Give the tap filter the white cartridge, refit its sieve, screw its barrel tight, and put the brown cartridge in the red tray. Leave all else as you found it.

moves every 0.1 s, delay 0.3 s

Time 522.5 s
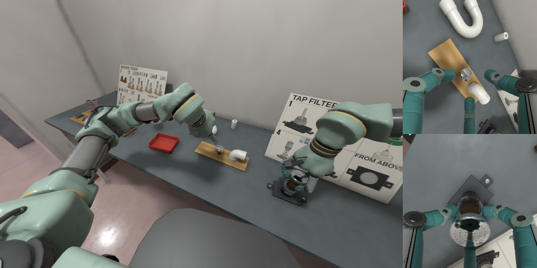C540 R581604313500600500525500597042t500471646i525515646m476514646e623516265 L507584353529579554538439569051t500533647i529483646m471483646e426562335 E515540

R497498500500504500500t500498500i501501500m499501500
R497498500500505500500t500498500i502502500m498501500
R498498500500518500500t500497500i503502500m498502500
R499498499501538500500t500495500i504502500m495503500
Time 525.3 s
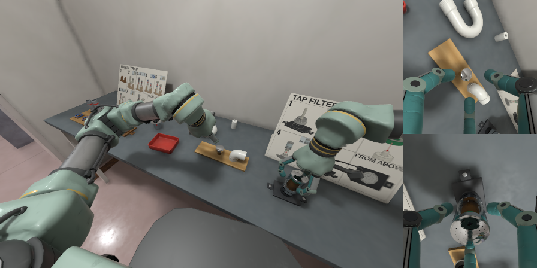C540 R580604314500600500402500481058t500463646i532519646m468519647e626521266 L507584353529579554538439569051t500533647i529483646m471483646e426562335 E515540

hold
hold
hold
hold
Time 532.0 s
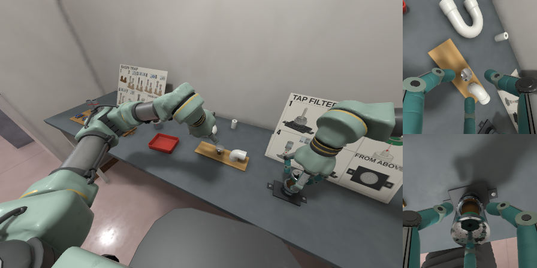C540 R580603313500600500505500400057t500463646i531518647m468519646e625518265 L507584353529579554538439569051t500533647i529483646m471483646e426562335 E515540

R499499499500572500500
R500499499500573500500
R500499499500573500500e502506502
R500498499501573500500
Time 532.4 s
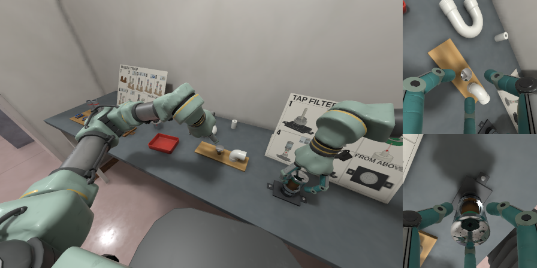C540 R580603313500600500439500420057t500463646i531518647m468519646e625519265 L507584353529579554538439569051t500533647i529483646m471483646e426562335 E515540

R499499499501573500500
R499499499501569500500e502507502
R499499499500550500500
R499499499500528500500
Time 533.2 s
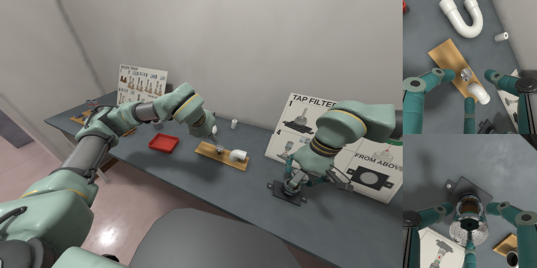C540 R580603313500600500409500541057t500463646i531518647m468519646e626522265 L507584353529579554538439569051t500533647i529483646m471483646e426562335 E515540

Rt500504500i496497500m504497500
hold
R499499499t500504500i496497500
Rt500504500i496498500m504498500
Rt500504500i496498500m504498500
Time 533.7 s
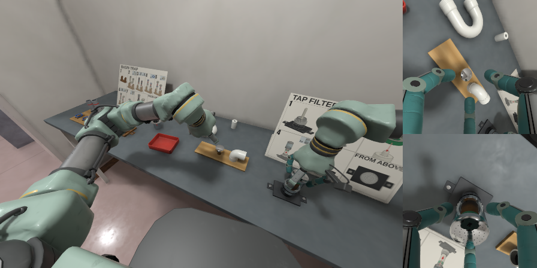C540 R580603313500600500409500542054t500465646i530517647m470518646e626522265 L507584353529579554538439569051t500533647i529483646m471483646e426562335 E515540

Rt500504500i499500500m504498500
Rt500501500i498499499m501500500
Rt500509497i487493495m511493496
Rt500518493i476486488m522487489
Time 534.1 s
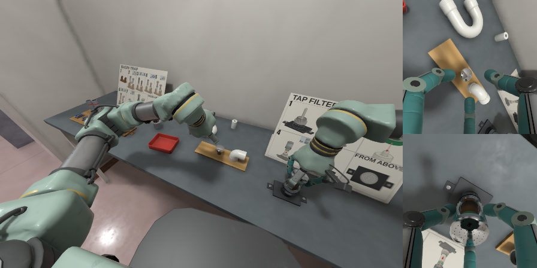C540 R580603313500600500409500542044t500470646i526515646m475515646e626522265 L507584353529579554538439569051t500533647i529483646m471483646e426562335 E515540

Rt500524489i470482483m529483483
R500499499500488500500i471483484m528484484
R500498499500467500500t500523490
R500498499500446500500m527485485e498497501
R500498499500433500500i472482484
R500498499500429500500e498498502
R500498499500427500500
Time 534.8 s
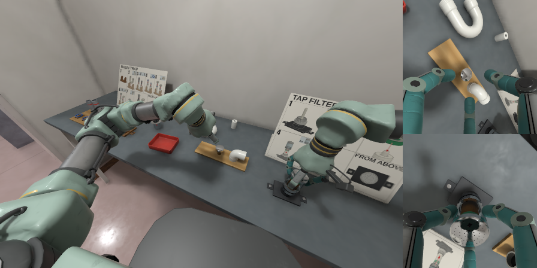C540 R580603313500600500401500515042t500471646i525515646m475514646e626521265 L507584353529579554538439569051t500533647i529483646m471483646e426562335 E515540

R500498500500427500500
R500498500500426500500e497497502
R500498500500426500500
R500498500500426500500e498499502
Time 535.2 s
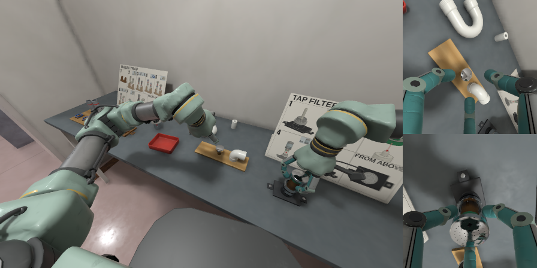C540 R580604313500600500414500449042t500471646i525515646m475514646e625520265 L507584353529579554538439569051t500533647i529483646m471483646e426562335 E515540

R500498500500427500500
R500498500500427500500
R500498500501427500500e498498502
R499498500501426500500
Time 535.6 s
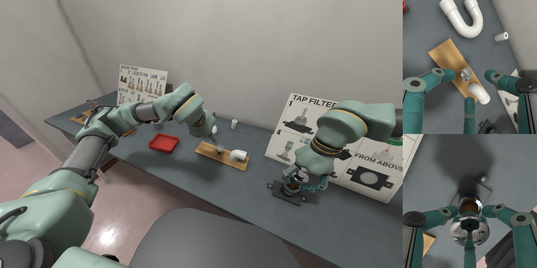C540 R580603313500600500479500402042t500471646i525515646m475514646e625518265 L507584353529579554538439569051t500533647i529483646m471483646e426562335 E515540

R499498500501426500500i473481484m528485485e498499502
R499498500500426500500
R499498500500427500500e498499502
R499498500500427500500
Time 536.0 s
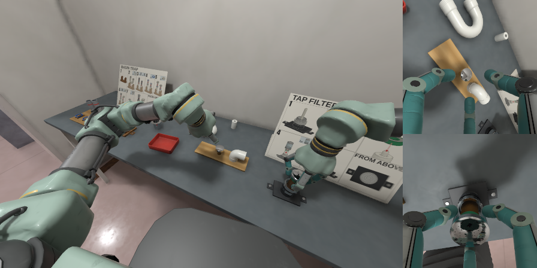C540 R580603313500600500564500423042t500471646i525515646m475514646e624517265 L507584353529579554538438569051t500533647i529483646m471483646e426562335 E515540

R499498500501427500500e499500501
R499498500501426500500
R499498500500426500500
R499498500500426500500e498499502
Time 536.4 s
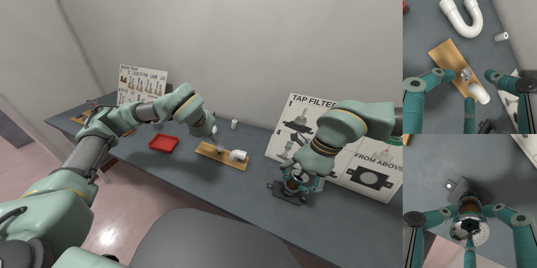C540 R580603313500600500600500494042t500471646i525515646m476515646e624516265 L507584353529579554538439569051t500533647i529483646m471483646e426562335 E515540

R499498500500426500500
R499498500500426500500e500501502
R499498500500439500500
R499498499500460500500
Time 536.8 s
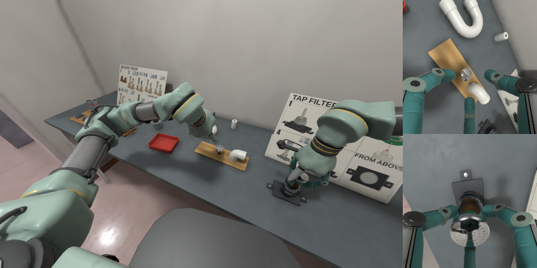C540 R580603313500600500573500569042t500471646i525515646m476514646e623515265 L507584353529579554538439569051t500533647i529483646m471483646e426562335 E515540

hold
hold
hold
hold
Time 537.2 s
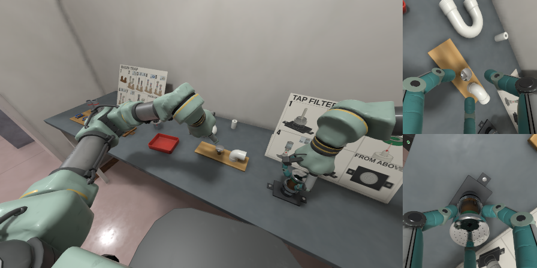C540 R580603313500600500527500596042t500471646i525515646m476514646e623515265 L507584353529579554538439569051t500533647i529483646m471483646e426562335 E515540

R499498499500502500500t500517494i479485490m521488490
R499498499500503500500t500506498i492495497m508496497
R499498499500504500500t500499500i501500500m499500500
R499498499500508500500t500498500i501501500m498501500
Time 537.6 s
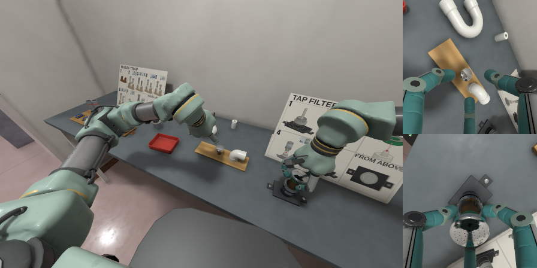C540 R580603313500600500526500597042t500471646i525515646m476515646e623515265 L507584353529579554538439569051t500533647i529483646m471483646e426562335 E515540

R499499499500526500500t500497500i502502500m497501500
R499499499500546500500t500496500i503502500m497501500e500503502
R499499499500562500500t500495500i504503500m495502500
R499499499500569500500t500497500e501504502
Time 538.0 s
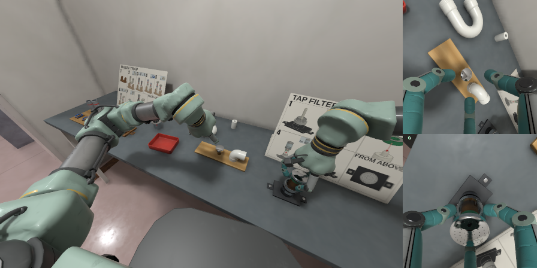C540 R580603313499600500541500591049t500467646i528516646m473516646e623515265 L507584353529579554538439569051t500533647i529483646m471483646e426562335 E515540

R500499499500572499500
R500499499500572499500e501503502
R500499499500573499500i501500500
R499498499501573500500e502505501
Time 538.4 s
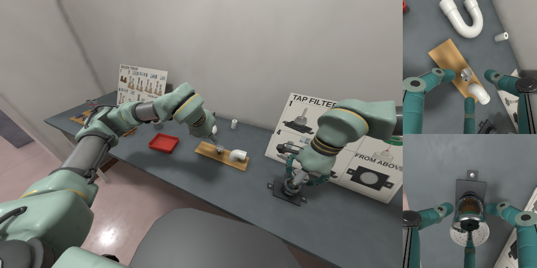C540 R580603313499600500588501547057t500463646i531518647m469518646e623516265 L507584353529579554538439569051t500533647i529483646m471483646e426562335 E515540

R499498499501573500500
R499499499501572500500
R499499499500572500500e502505502
R499499499500572500500
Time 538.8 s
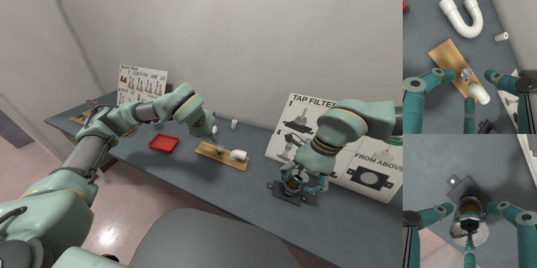C540 R580603313500600500595500469057t500463646i532518647m468518646e624516265 L507584353529579554538439569051t500533647i529483646m471483646e426562335 E515540

R500499499500573500500
R500499499500573500500e501505502
R500499499500573500500
R499498499500573500500
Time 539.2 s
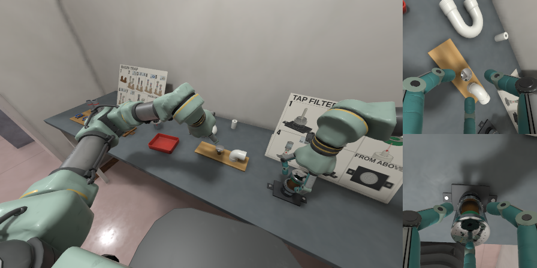C540 R580603313500600500544500410057t500463646i532518647m468518646e624517265 L507584353529579554538439569051t500533647i529483646m471483646e426562335 E515540

R499498499500572500500e501505502
R499498499500572500500
R499499499500572500500
R499499499500573500500e502505502
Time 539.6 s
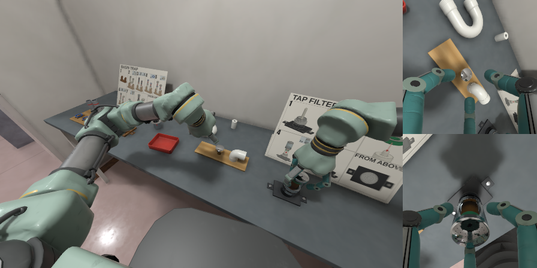C540 R580603313500600500465500406057t500463646i532518647m468518646e625518265 L507584353529579554538439569051t500533647i529483646m471483646e426562335 E515540

R499499499500573500500
R500499499500573500500e502506502
R500499499500572500500
R500499499500569500500e502507502
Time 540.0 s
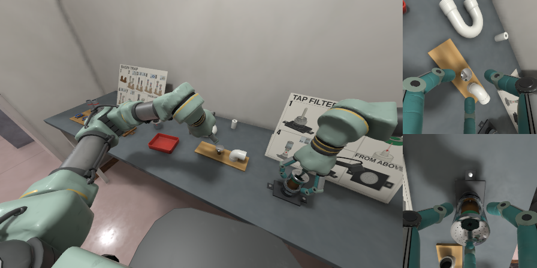C540 R580603313500600500408499460057t500463646i532518647m468518646e625519265 L507584353529579554538439569051t500533647i529483646m471483646e426562335 E515540

R499499499500550500500
R499499499500529500500
hold
hold
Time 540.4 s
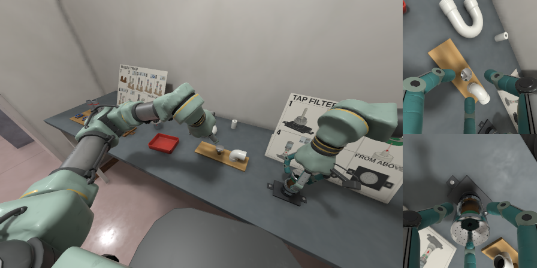C540 R580603313500600500407500537057t500463646i532518647m468518646e626521265 L507584353529579554538439569051t500533647i529483646m471483646e426562335 E515540

hold
hold
Rt500504500i496498500m503498500
hold
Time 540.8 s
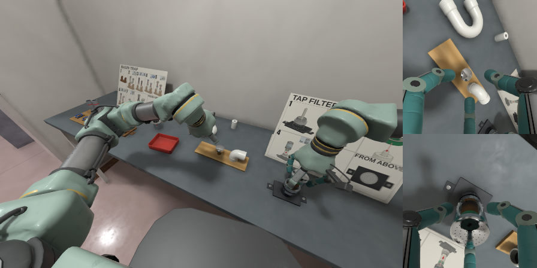C540 R580603313500600500409500542057t500463646i532518647m468518646e626521265 L507584353529579554538439569051t500533647i529483646m471483646e426562335 E515540

Ri496498500m503498500
Rt500504500i496498500m503498500
Ri496498500m503498500
Rt500504500i496498500m503498500
Rt500499500i501500500m503498500
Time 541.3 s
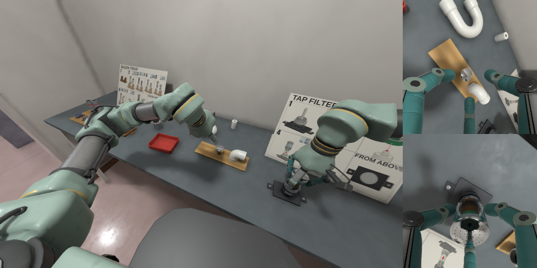C540 R580603313499600500409500542048t500468646i527516647m472516646e626521265 L507584353529579554538439569051t500533647i529483646m471483646e426562335 E515540

Rt500504499i494496498m506497499
Rt500514495i482489492m517491493
Rt500523491i472484485m526485486
R500498499500488499500t500524490i471483484m527484485
R500498499500466499500t500523490
R499498500500445499500m527484485e498497502
R499498500500433500500
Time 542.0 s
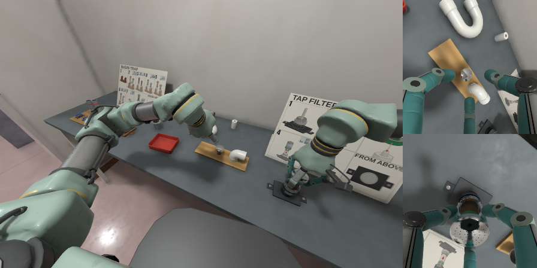C540 R580603313500600500409500540042t500471646i525515646m475515646e626521265 L507584353529579554538439569051t500533647i529483646m471483646e426562335 E515540

R500498500500429500500
R500497500500427500500e498497501
R499497500500427500500
R499498500500426500500
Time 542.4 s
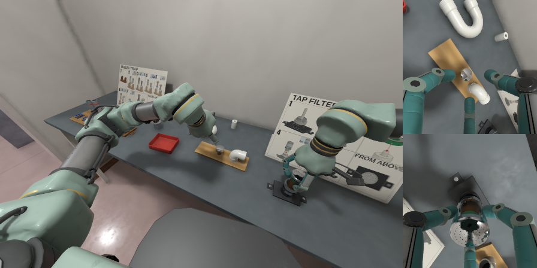C540 R580603313500600500403500477042t500471646i525515646m475515646e625520265 L507584353529579554538439569051t500533647i529483646m471483646e426562335 E515540

R499498500500426500500e498497501
R499498499500426500500
R499497499500427500500
R499497499500427500500e498497501
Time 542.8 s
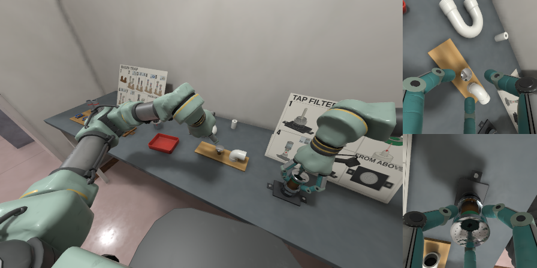C540 R580603313500600500450500413042t500471646i525515646m475515646e625518265 L507584353529579554538439569051t500533647i529483646m471483646e426562335 E515540

R499498499500427500500
R499498499500426500500
R500498499500426500500e499500502
R500497499500426500500
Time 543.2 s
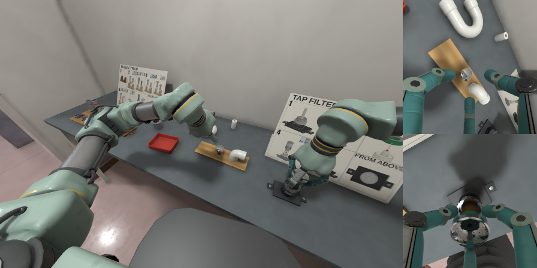C540 R580603313500600500529500404042t500471646i525515646m475515646e624517265 L507584353529579554538439569051t500533647i529483646m471483646e426562335 E515540

R500497500500427500500
R499498500500427500500e498499502
R499498499500427500500
R499498499500426500500
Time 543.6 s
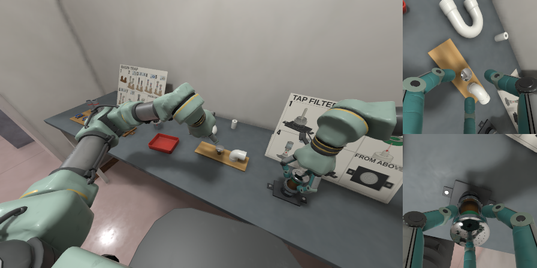C540 R580603313500600500589500455042t500471646i524515646m475514646e624516265 L507584353529579554538439569051t500533647i529483646m471483646e426562335 E515540

R500497499500426500500e499499501
R500497499500426500500
R500498499500427500500
R500498499500427500500e498499502
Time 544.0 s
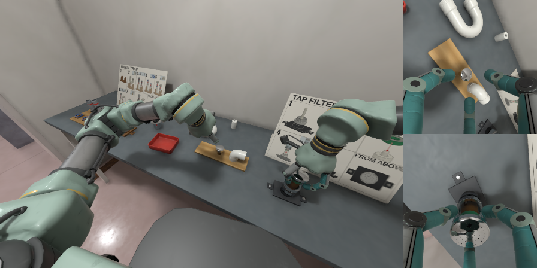C540 R580602313500600500590500544042t500471646i524515646m475514646e623515265 L507584353529579554538439569051t500533647i529483646m471483646e426562335 E515540

R499498499500439500500
R499498499500460500500
hold
hold
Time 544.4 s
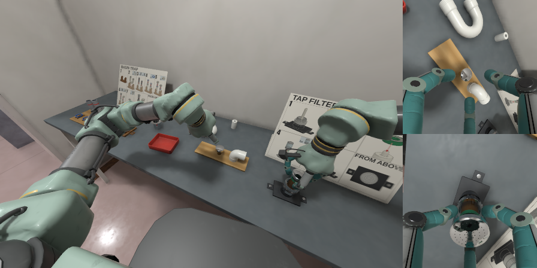C540 R581602313500600500542500591042t500471646i525515646m475515646e623515265 L507584353529579554538438569051t500533647i529483646m471483646e426562335 E515540

R499498499
R499496499
R499495499
hold
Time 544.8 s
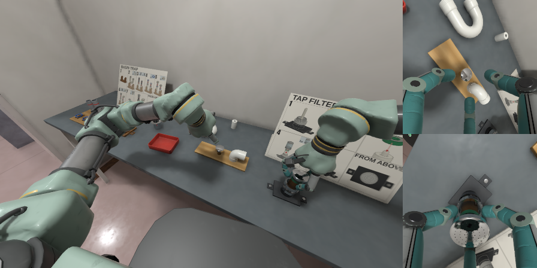C540 R580602313500600500526500597042t500471646i525515646m475515646e623515265 L507584353529579554538439569051t500533647i529483646m471483646e426562335 E515540

hold
hold
Ri473482485m527483485
hold
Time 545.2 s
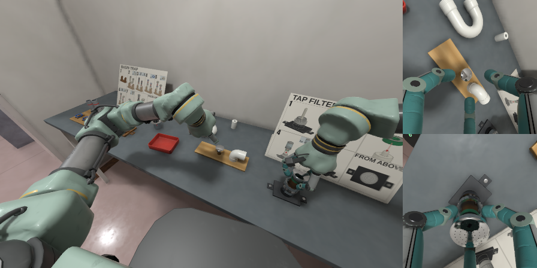C540 R580601313500600500526500597042t500471646i525514646m475515646e623514264 L507584353529579554538439569051t500533647i529483646m471483646e426562335 E515540

R500497499
R500487499500502500500
R500474499500504500500
R499458499500507499500e496483489
R501448496500508499500
R511449487500510500500
R523458477500511500500
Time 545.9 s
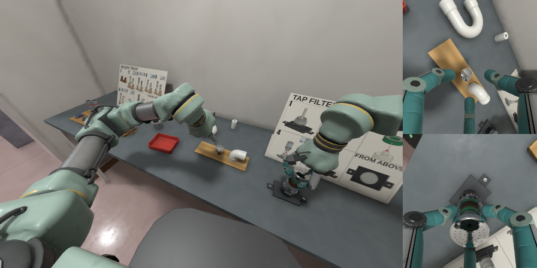C540 R580597313500600500528500596042t500471646i525514646m475515646e622511262 L507584353529579554538439569051t500533647i529483646m471483646e426562335 E515540

R537473466500511500500
R544488459500511500500
R547503456500511500500
R544517459500511500500e529528453
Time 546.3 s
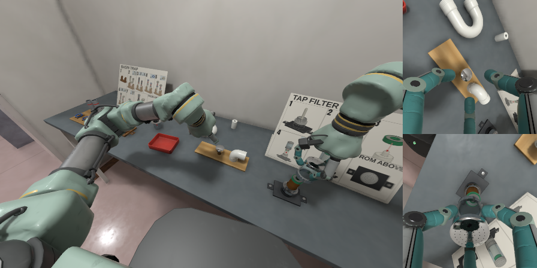C540 R587581308500600500540500592042t500471646i525514646m475515646e625506251 L507584353529579554538438569051t500533647i529483646m471483646e426562335 E515540

R534535468500511499500e525533469
R522549479499511499500e520534487
R511557489499511499500e514531503
R503557495500510500500
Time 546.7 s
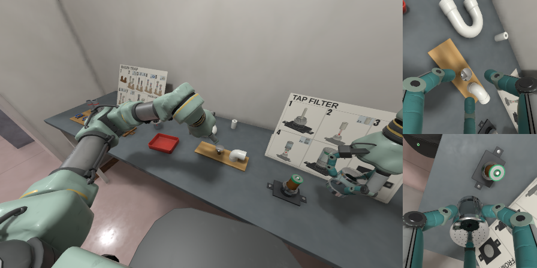C540 R601585296499600501551499586042t500471646i525514646m475515646e634513234 L507584353529579554538438569051t500533647i529483646m471483646e426562335 E515540

R500552498500509500500
R499544499501507500500
R499535499500506500500
R499527499500505500500
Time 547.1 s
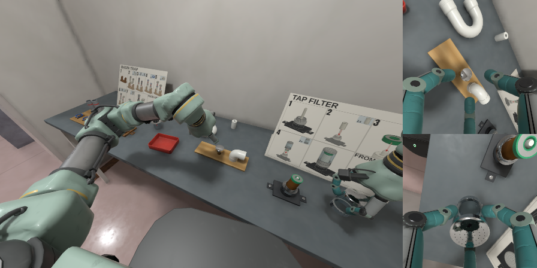C540 R604601293500600500560500580042t500471646i525514646m475515646e638523235 L507584353529579554538439569051t500533647i529483646m471483646e426562335 E515540

R499516499
R499508499
Ri473483485m526482484
hold
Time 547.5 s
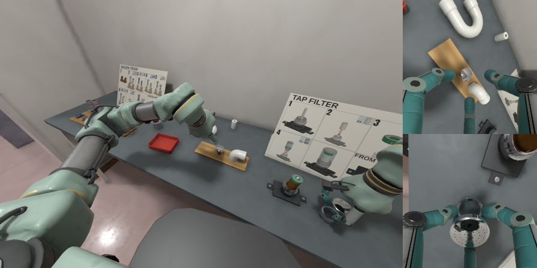C540 R604613293500600500565500576042t500471646i525514646m475515646e639527239 L507584353529579554538439569051t500533647i529483646m471483646e426562335 E515540

hold
R499498499501501500500t500517494i479487490m521486490
R499498499500503500500t500506498i493495497m507495497
R499498499500504500500t500499500i501500500m499500500
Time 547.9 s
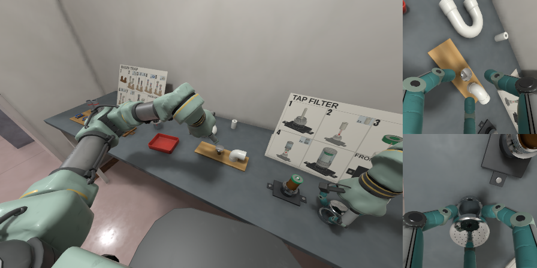C540 R604615293500600500565500576042t500471646i525514646m475514646e639527239 L507584353529579554538439569051t500533647i529483646m471483646e426562335 E515540

R499498499500504500500t500498500i502501500m498501500
R499499500500504499500t500497500i502501500m498502500
R499496500500504499500t500497500i503502500m497502500
R499485499500504500500t500495500i505503500m496502500
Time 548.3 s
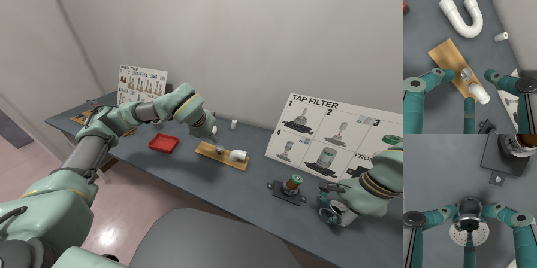C540 R604615293500600500568500573046t500468646i526515646m473515646e639527239 L507584353529579554538439569051t500533647i529483646m471483646e426562335 E515540

R498470499500503500500t500497500m497502500e499491492
R498454499501503500500
R496443501
R487443510500502500500
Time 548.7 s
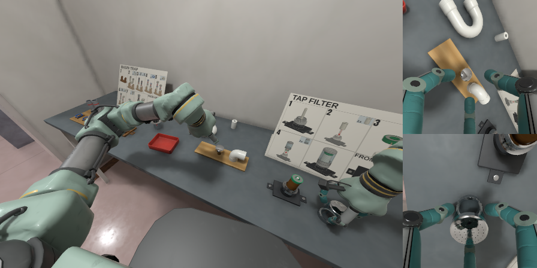C540 R604611293500600500571500570056t500464646i531518646m469517646e639526238 L507584353529579554538439569051t500533647i529483646m471483646e426562335 E515540

R475449520499503500500
R462466532499503500500
R454482540500503500500e472477556
R451496542500502500500e471486561
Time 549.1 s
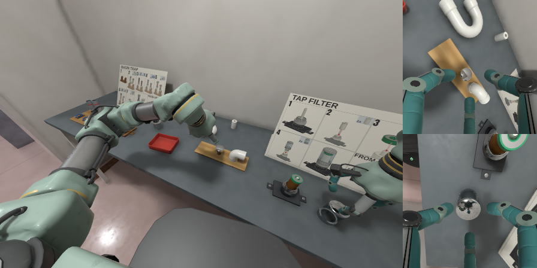C540 R600593297500600501573499568057t500464646i532519646m469518646e636518237 L507584353529579554538438569051t500533647i529483646m471483646e426562335 E515540

R454504539500502500500e472494558
R464515529500502500500
R476523519501502500500
R487527510
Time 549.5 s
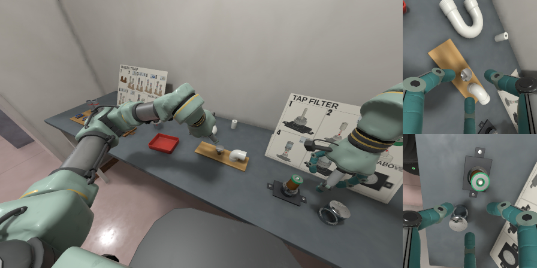C540 R587591308501600500575500566057t500464646i532519646m469518646e627511254 L507584353529579554538439569051t500533647i529483646m471483646e426562335 E515540

R494524504501501501500
R498516500
hold
hold
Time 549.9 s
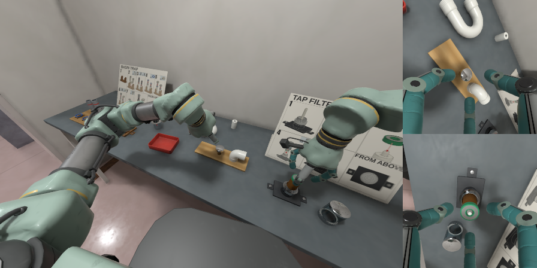C540 R581598313501600500576499565057t500464646i532519646m469518646e623513264 L507584353529579554538439569051t500533647i529483646m471483646e426562335 E515540

hold
hold
Rt500504500i496498500m503498500
hold
Rt500504500i496498500m503498500
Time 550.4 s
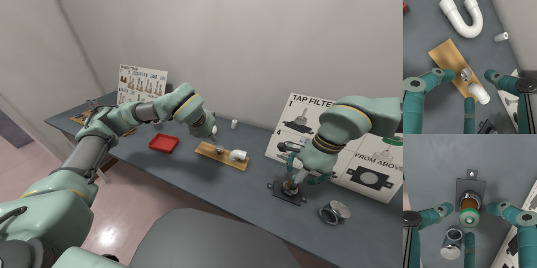C540 R580601313500600500576500565057t500464646i532519646m469518646e623515264 L507584353529579554538438569051t500533647i529483646m471483646e426562335 E515540

Rt500504500i496498500m503498500
Rt500504500i496498500m503498500
Rt500504500i496498500m503498500
Rt500504500i496497500m503498500
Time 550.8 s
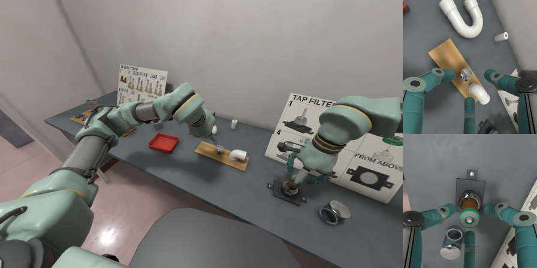C540 R580601313500600500576500565048t500468646i528516646m472516646e623515264 L507584353529579554538439569051t500533647i529483646m471483646e426562335 E515540

Rt500504500i496497500m503498500
Rt500504500m503498500
Rt500504500i496498500m503499500
Rt500504500i496498500m503499500
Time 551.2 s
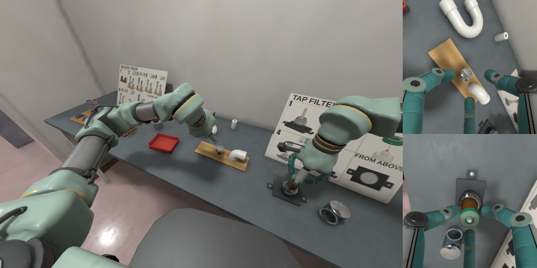C540 R580601313500600500576500565038t500474646i523513646m475514646e623515264 L507584353529579554538439569051t500533647i529483646m471483646e426562335 E515540

Rt500504500i496498500m503499500
Rt500499500i496498500m503498500
Ri501500500m503498501
Rt500502499i498498499m501499500
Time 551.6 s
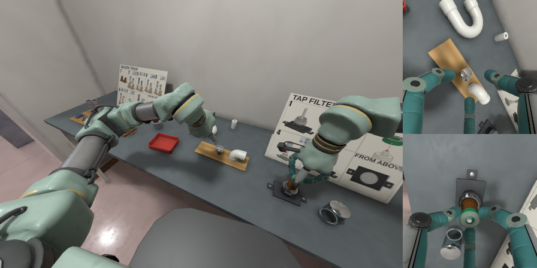C540 R580601313500600500576500565030t500478647i519511647m479512646e623515264 L507584353529579554538439569051t500533647i529483646m471483646e426562335 E515540

Rt500508498i493496497m506497498
Rt500510497i489494495m509495495
Rt500508497
R499496499
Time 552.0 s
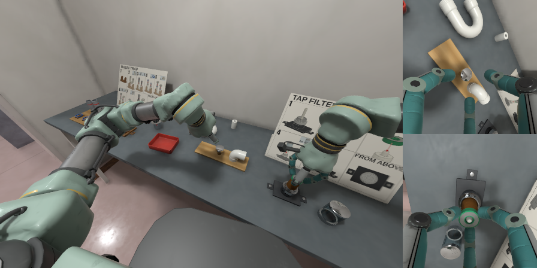C540 R580601313500600500576500565028t500478646i518511646m480512647e623515264 L507584353529579554538439569051t500533647i529483646m471483646e426562335 E515540

R500489499
R499481499
R499473499
R499474499
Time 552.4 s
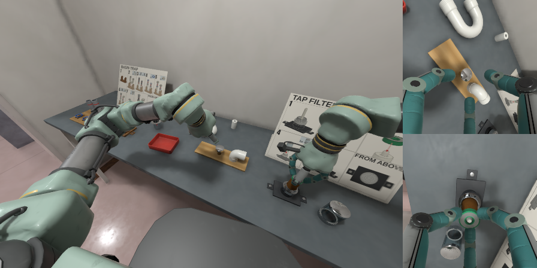C540 R580600313500600500576500565027t500478646i518510646m481512646e623514264 L507584353529579554538439569051t500533647i529483646m471483646e426562335 E515540

hold
R499491499
hold
hold
